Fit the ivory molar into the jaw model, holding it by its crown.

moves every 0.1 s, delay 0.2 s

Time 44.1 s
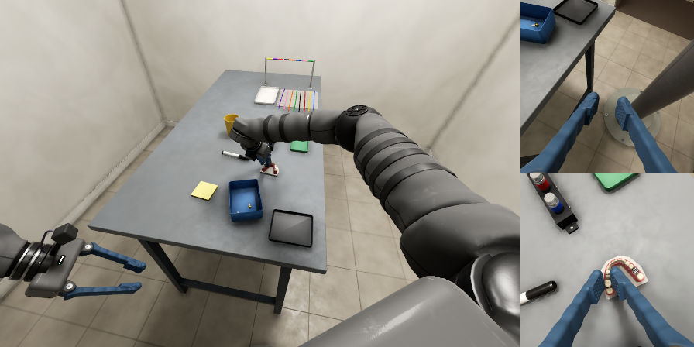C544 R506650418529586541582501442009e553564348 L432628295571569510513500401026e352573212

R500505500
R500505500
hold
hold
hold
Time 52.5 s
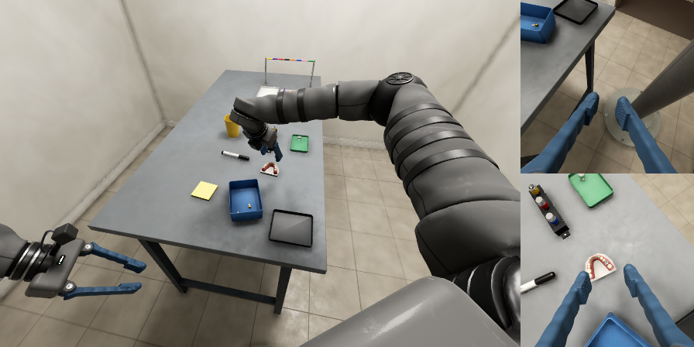C544 R511627405530587540580500440049e566548348 L432628295571569510513500401026e352573212

done
